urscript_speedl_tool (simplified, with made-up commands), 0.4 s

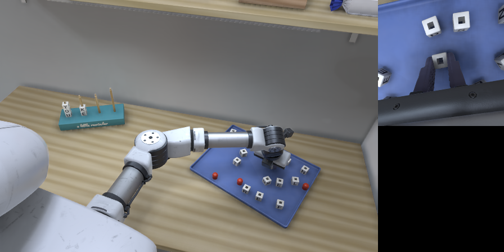R 313 844 711, 23 91 34, 82 0 -57, 21. Base. Camera 867, 1 68 73, 100 -2 0

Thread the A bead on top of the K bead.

speedl(in_tool([0.026, -0.012, -0.067, 0.00, 0.00, 0.00]), a=5)
rq_move(254)
set_base([0.000, 0.000, 0.000])
